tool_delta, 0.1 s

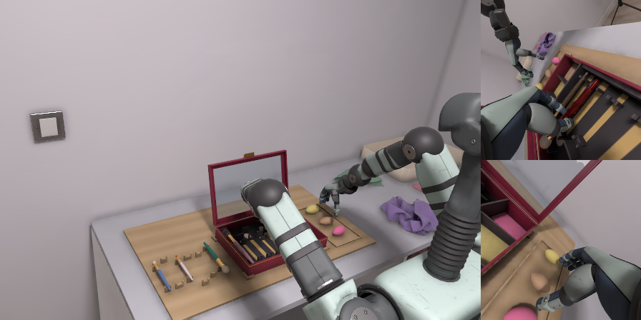R 370 741 1170, 0 100 0, -37 1 93, 72, tips 13 -3 105, 18 81 105, 3 81 105, -10 83 102. L 173 771 1050, -6 99 9, -85 0 -53, 3, tips 13 -29 105, 13 -50 105, 5 -38 54, -8 -35 47. Base. Camera 1670, 4 45 89, 100 -8 0

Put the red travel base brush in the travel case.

R500500500500500500501t500500500i500501500m500500500r500500500 L501499506501503500498t501492498i501508498m500500500r500501500 B500500500
